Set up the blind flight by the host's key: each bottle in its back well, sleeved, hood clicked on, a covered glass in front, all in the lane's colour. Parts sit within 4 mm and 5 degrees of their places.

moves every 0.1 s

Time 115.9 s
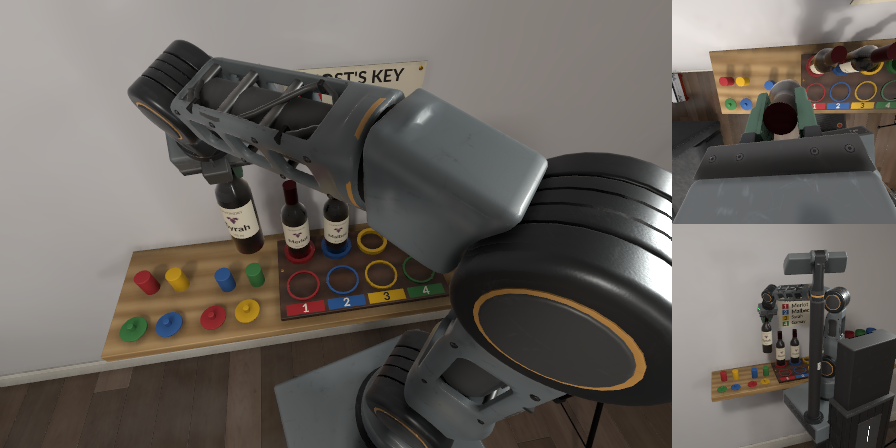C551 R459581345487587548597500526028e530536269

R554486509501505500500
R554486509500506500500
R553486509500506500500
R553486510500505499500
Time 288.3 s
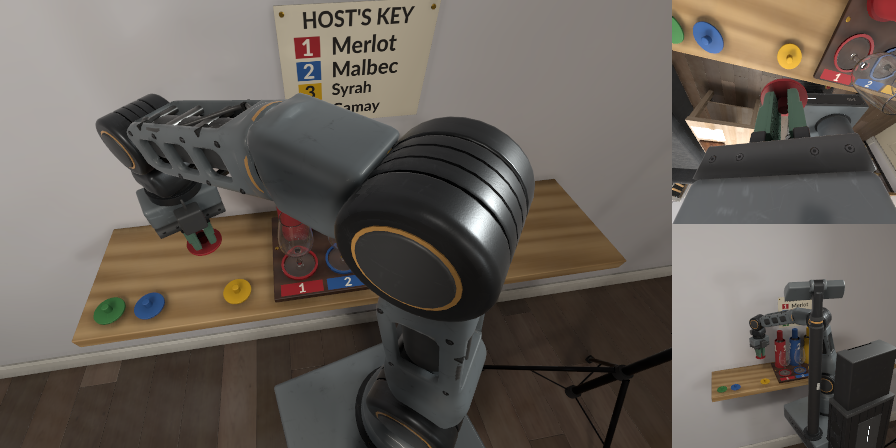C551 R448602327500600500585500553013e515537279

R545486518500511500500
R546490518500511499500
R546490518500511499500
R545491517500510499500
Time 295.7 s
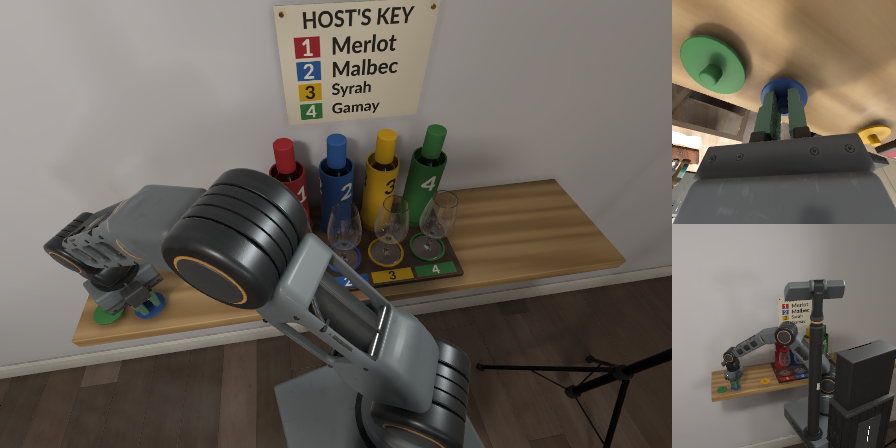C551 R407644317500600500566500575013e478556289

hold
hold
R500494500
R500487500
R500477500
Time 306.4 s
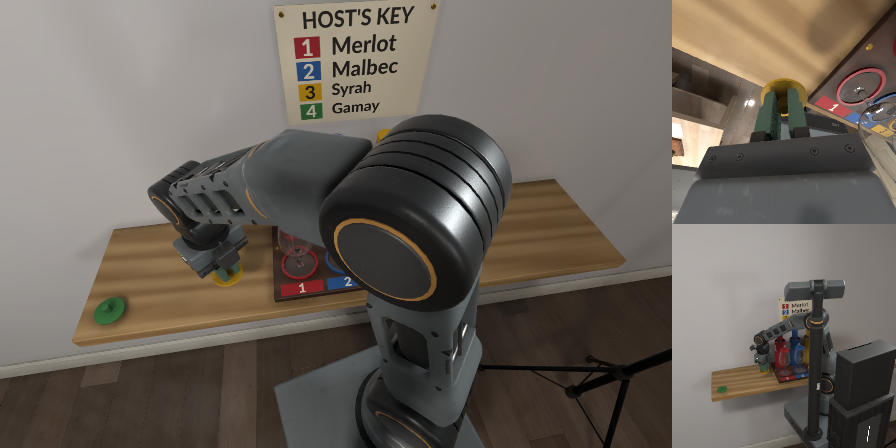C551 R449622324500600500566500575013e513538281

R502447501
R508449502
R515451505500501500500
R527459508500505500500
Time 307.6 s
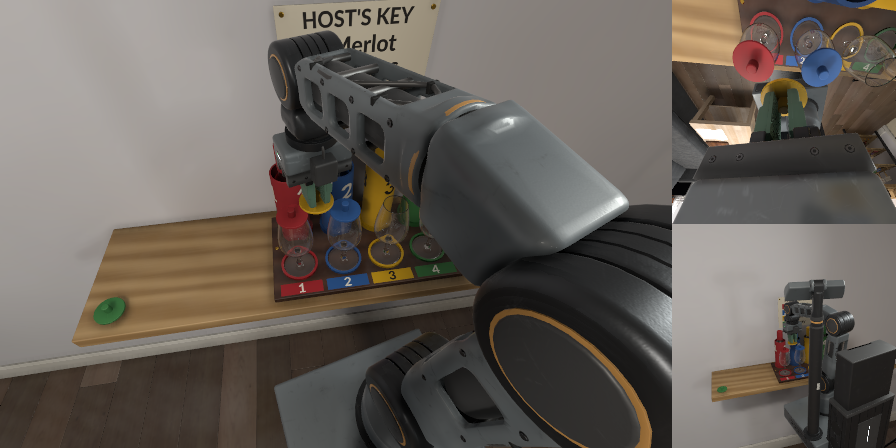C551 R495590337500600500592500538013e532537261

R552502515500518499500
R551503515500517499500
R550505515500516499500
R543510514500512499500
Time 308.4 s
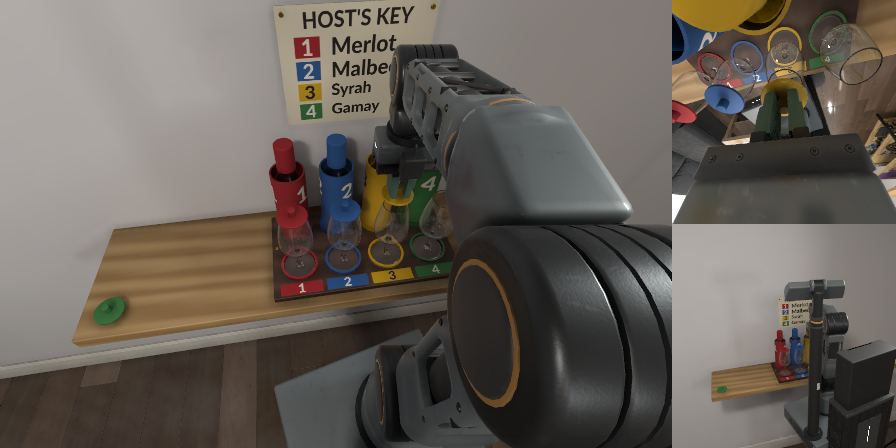C551 R527597345500600500600500507013e527536262

R501503501
hold
hold
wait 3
R500503500
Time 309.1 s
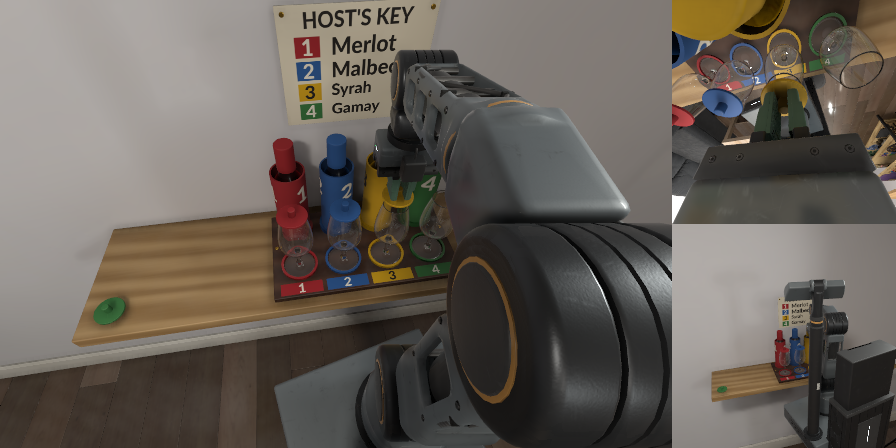C551 R528597346500600500600500507013e527536262

R500507500
R501508500
R501508500
R500507500500501499500
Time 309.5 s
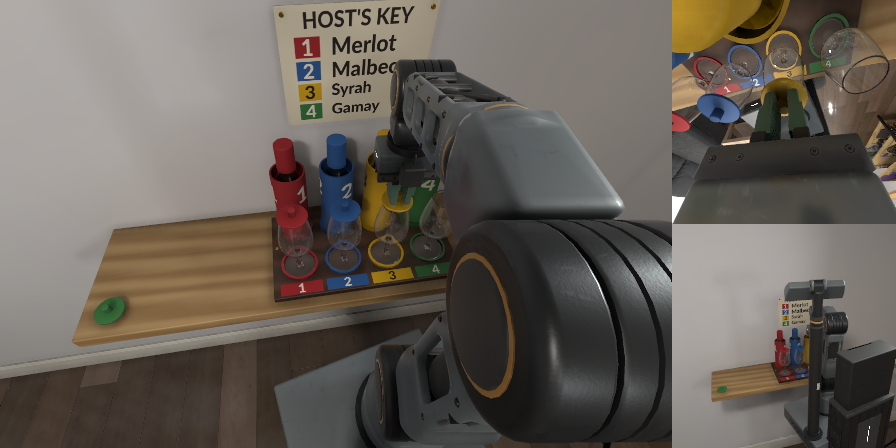C551 R528601346500600500600500507013e527536262

R500506500
R500504500
hold
hold
R500500500500500500513
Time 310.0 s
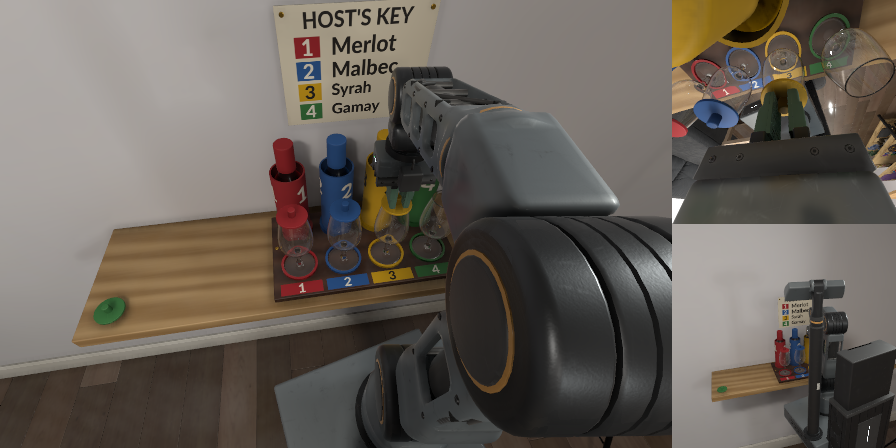C551 R528602346501600500600499506013e527536263

hold
hold
hold
hold
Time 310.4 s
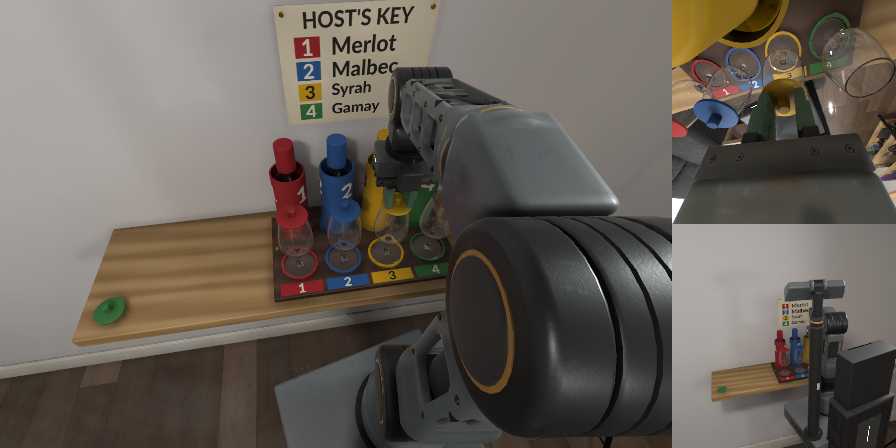C551 R528603346501600500600499506026e527536263

hold
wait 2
R500493500
R499484500
R494472499
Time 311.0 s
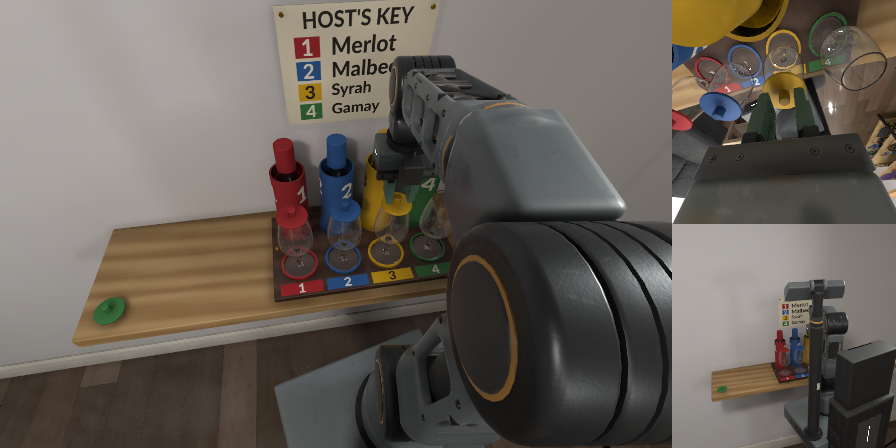C551 R527598346501600500600499506026e527536262

R487464497500499500500
R473469493499498500500
R459480490499496500500
R451493489500493501500
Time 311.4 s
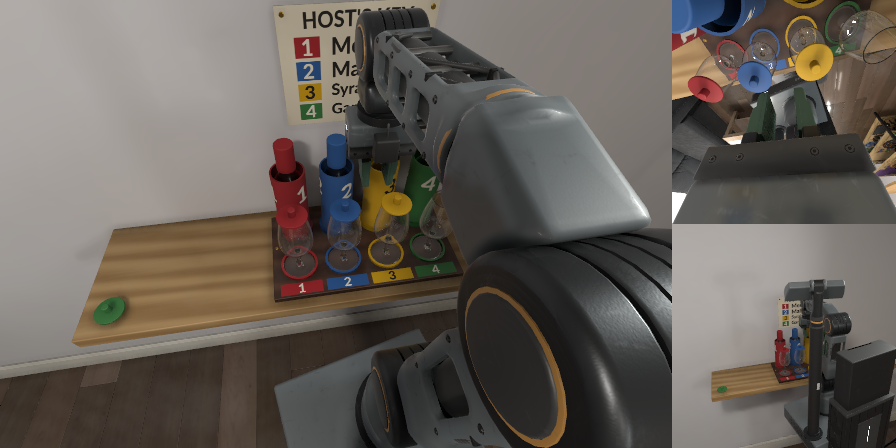C551 R513586342501600500599499511026e529537260

R448502487500490501506
R447508487500487500500
R447510487500485500500
R446511487500485501500
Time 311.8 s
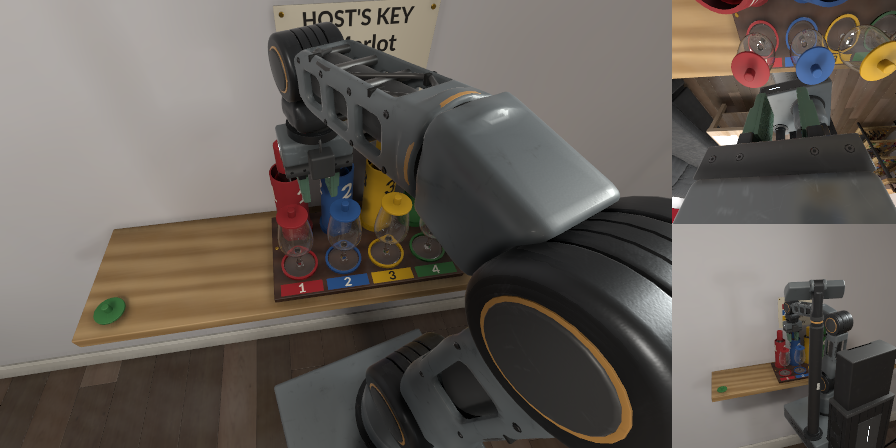C551 R490589337501600500595499530032e532536263

R447511488499485501500
R447511488499485501500
R446511487500485501500
R446511487500485501500
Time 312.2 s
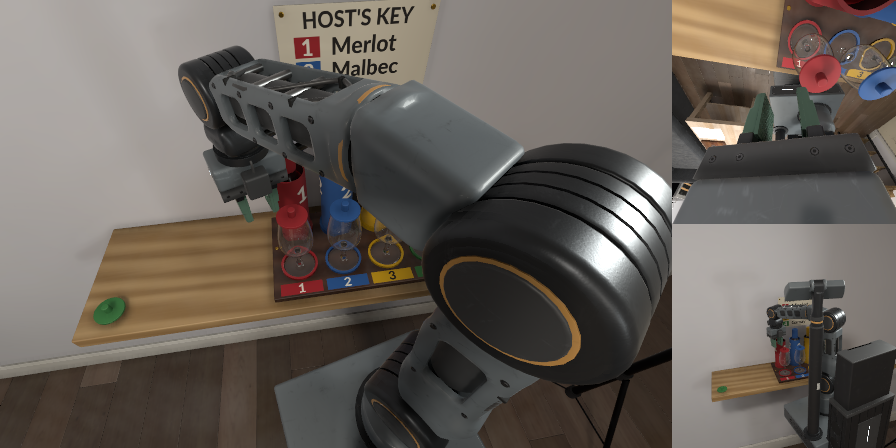C551 R467593332501600500586499551032e527536271

R446511487500484501500
R447511487500484501500
R447511487499485501500
R447511487499485501500
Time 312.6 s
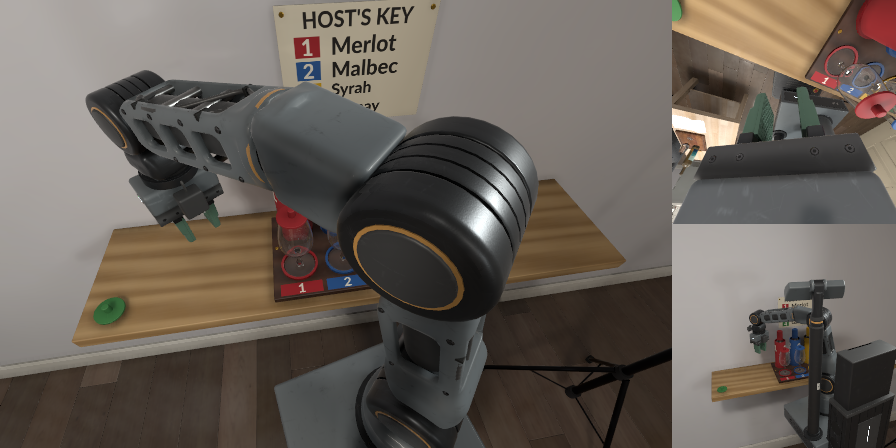C551 R443597326501600500572500570032e515537279

R447511487500485500500
R447511487500485500500
R446512488500484501500
R446512488500485501500
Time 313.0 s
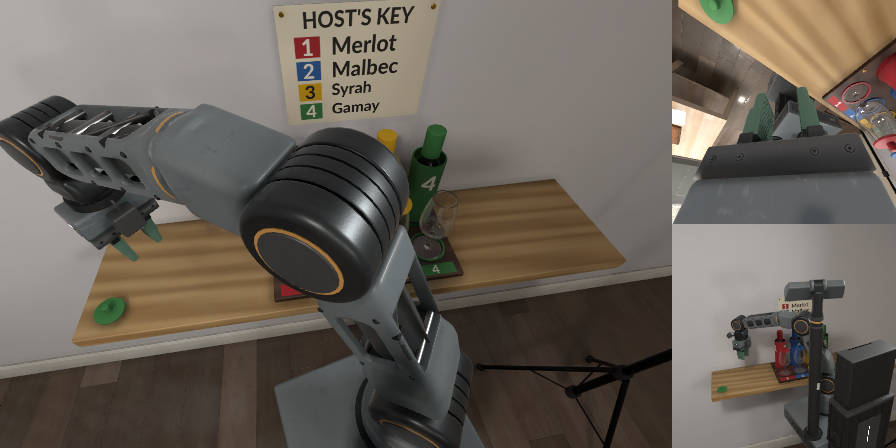C551 R420602321501600500554499584032e498543285

R447512487500486501500
R449517487500488501500
R452523488500490501500
R458533490499493500500
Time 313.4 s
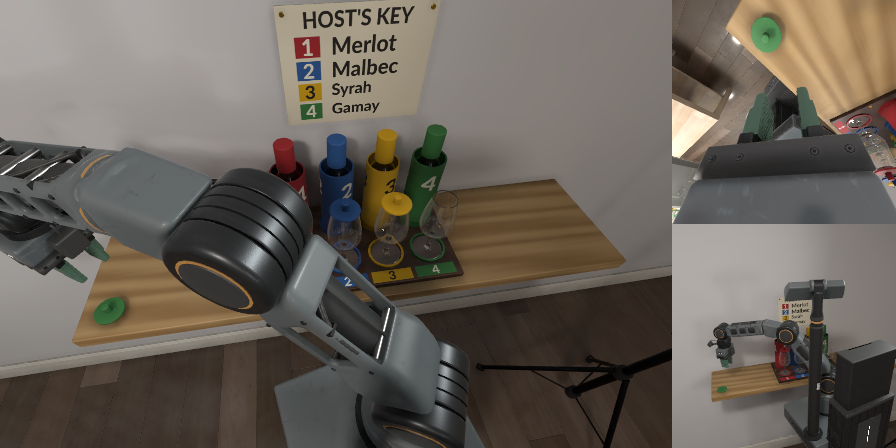C551 R398609316501600500539499592032e480554288

R466542493499496500500
R478547496500498501500
R488545497
R495535499
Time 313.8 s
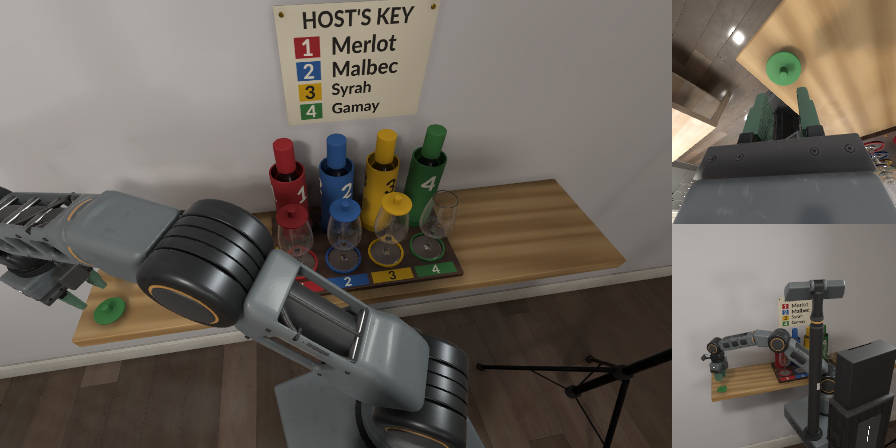C551 R389628314500600500536500593032e469565289

R498522500
R501510500
hold
hold
hold
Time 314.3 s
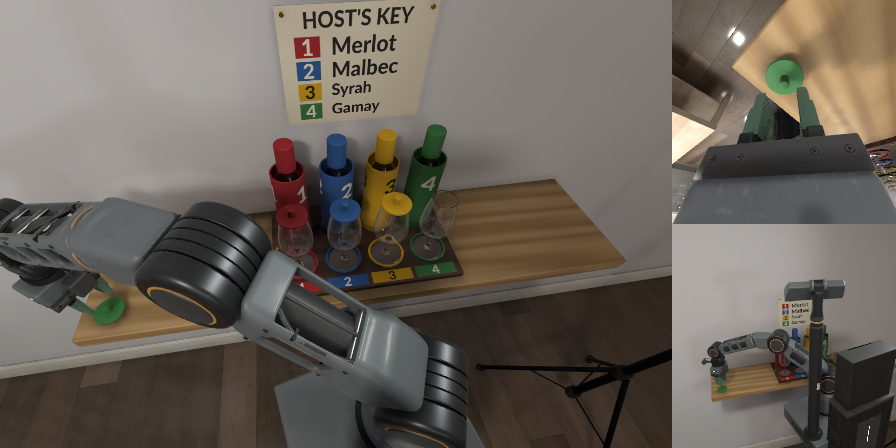C551 R389632314500600500536500593032e468566289

hold
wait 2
R499505501
R498512502
R499519502
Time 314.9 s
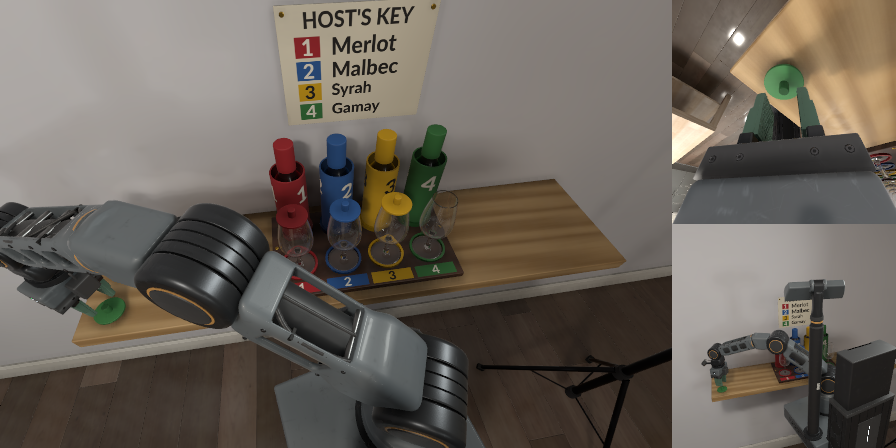C551 R389636314500600500536500593032e468567289

R500522501
R500519500
R500514500
R500507500
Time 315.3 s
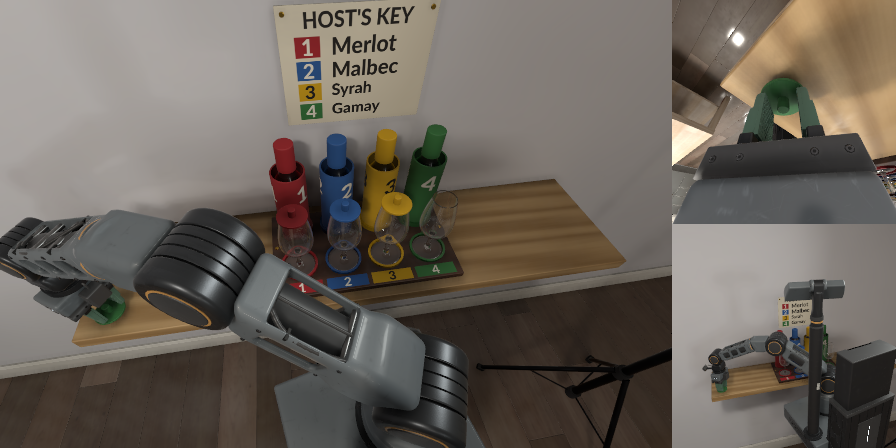C551 R389644315500600500536500593032e466569290

hold
hold
R500499500500500500468
hold
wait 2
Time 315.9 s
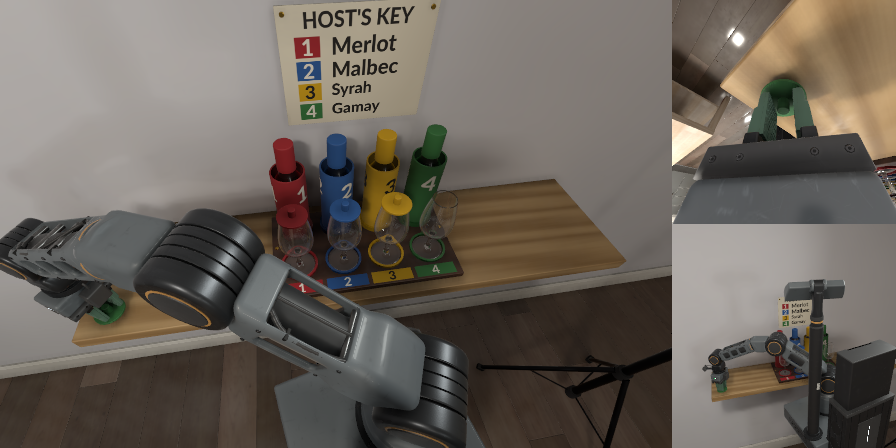C551 R389644315500600500536500593019e466570290

hold
hold
hold
hold
R500494500
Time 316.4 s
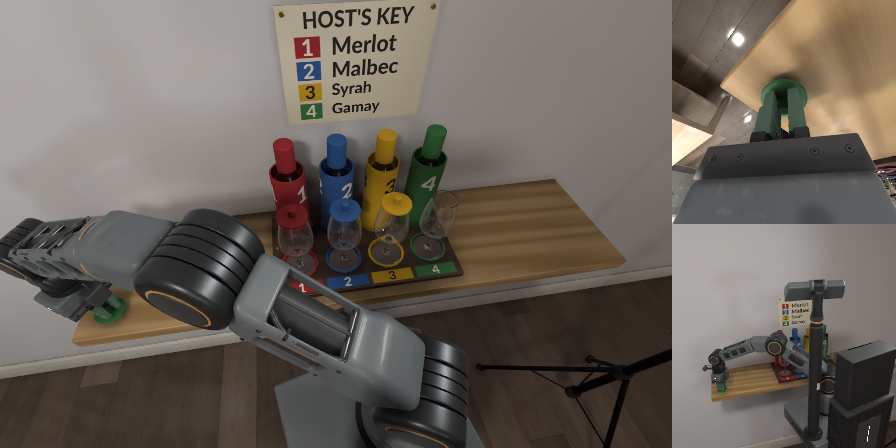C551 R389644315500600500536500593013e466570290

R500487500
R500477500
R500468500
R501458500
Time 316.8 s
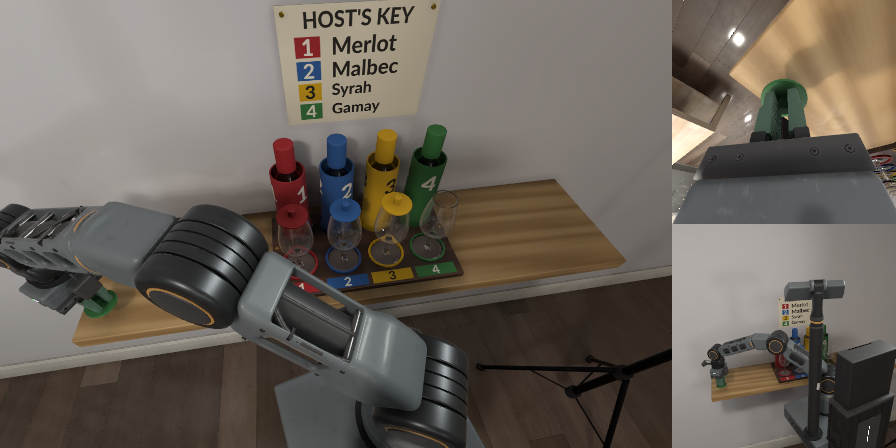C551 R389634315500600500536500593013e468567289

R501450500
R503447501
R507448502
R517453504500501500500
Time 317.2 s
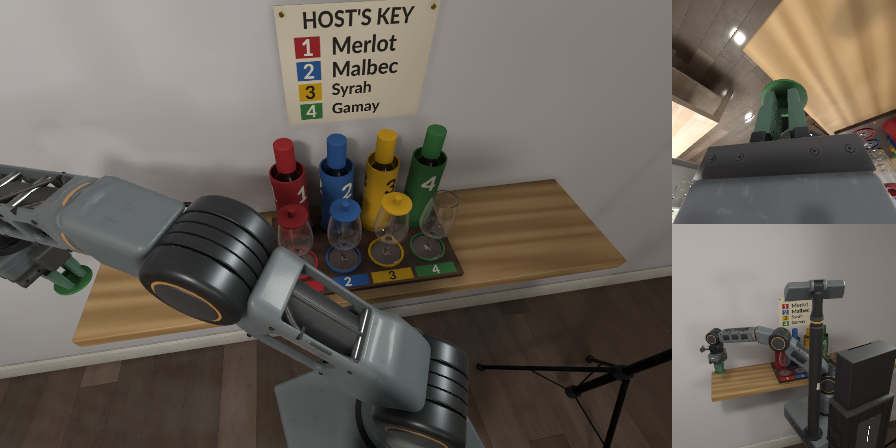C551 R390611315500600500536500593013e471563289

R527458506500502500500
R538468508500504499500
R545479510500506499500
R550488511500509500500
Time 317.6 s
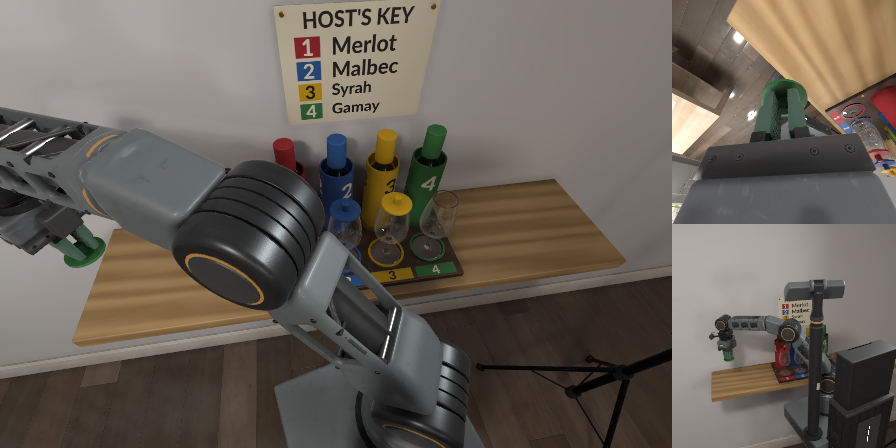C551 R406597318500600500542500591013e485551287

R552493512500511500500
R552495512500513499500
R551496512500514499500
R551496512500514499500
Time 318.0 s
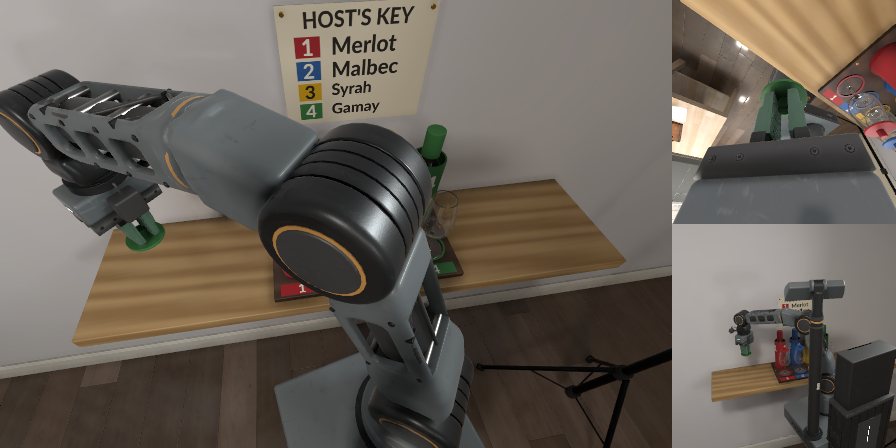C551 R429594323500600500558500581013e504541283

R552496512500515500500
R552496512500515500500
R552496512500515499500
R551496512500515499500
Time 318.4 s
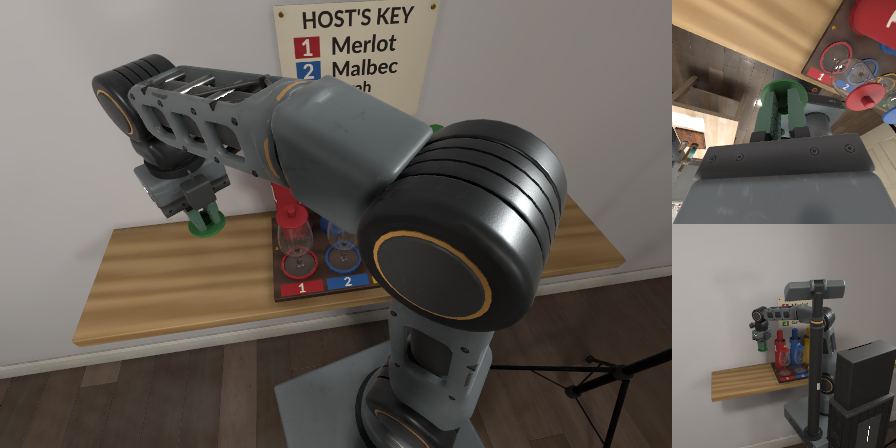C551 R452592328500600500575500566013e519537277

R551496512500515499500
R552496512500514499500
R552496513500514499500
R552496513500515499500
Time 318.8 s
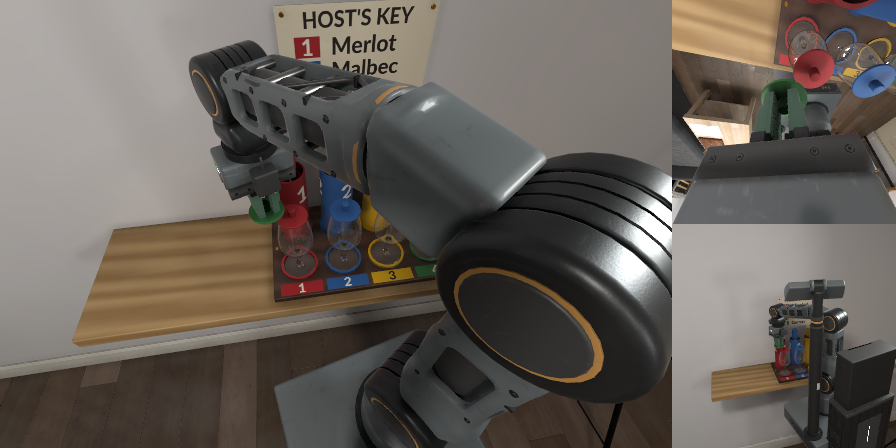C551 R475591333500600500588500548013e530536268

R552496512500515499500
R552496512500515499500
R551496513500515499500
R551496513500514499500
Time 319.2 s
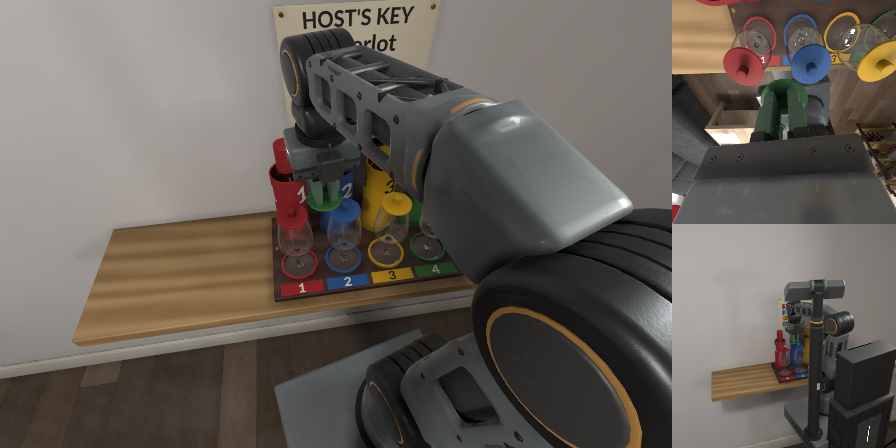C551 R498589337500600499596500527013e532537260

R552496513501514499500
R553496513501515499500
R552496513500515499500
R552496513500513499500
